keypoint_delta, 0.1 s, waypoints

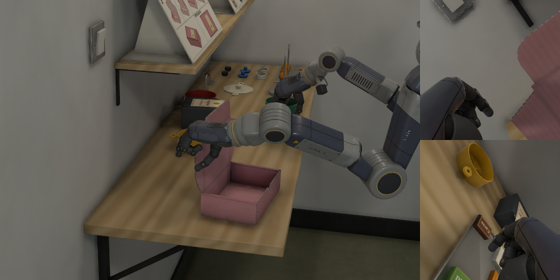R 249 701 2055, -2 93 38, -100 -4 6, 37, tips 15 11 125, 15 82 125, 6 44 74, -10 40 66, -21 39 59. L -33 623 1481, -47 87 18, 81 50 -31, 23, tips 15 -20 124, 15 -73 126, 7 -43 74, -10 -40 66, -21 -39 59. Base. Camera 799, 1 36 93, 100 -2 0

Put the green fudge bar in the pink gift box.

R506550532512500494504500506t500500499i500500500m500500499r500500500l501501500 L500500499504502499496498503t500500500i500500500m500500500r500500501l500500500 B500500500
